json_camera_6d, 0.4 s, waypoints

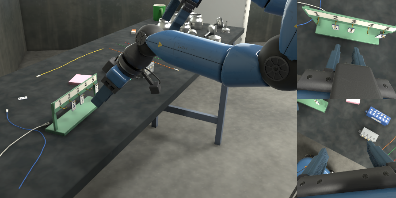R 70 -243 1019, -49 77 41, -17 -55 82, 94. L -128 -2 868, -60 60 53, 35 -40 85, 31. Camera 1269, 1 -90 -43
{"right": {"position": [0.070, -0.243, 1.019], "rotation": [-0.853, -0.333, -0.402, -0.170, -0.549, 0.818], "gripper": 0.094}, "left": {"position": [-0.128, -0.002, 0.868], "rotation": [-0.720, -0.693, -0.030, 0.348, -0.398, 0.849], "gripper": 0.031}}

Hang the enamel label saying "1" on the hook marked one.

{"right": {"position": [0.070, -0.243, 1.019], "rotation": [-0.853, -0.333, -0.402, -0.170, -0.550, 0.818], "gripper": 0.094}, "left": {"position": [-0.176, 0.007, 0.899], "rotation": [-0.717, -0.696, -0.036, 0.347, -0.401, 0.848], "gripper": 0.031}}
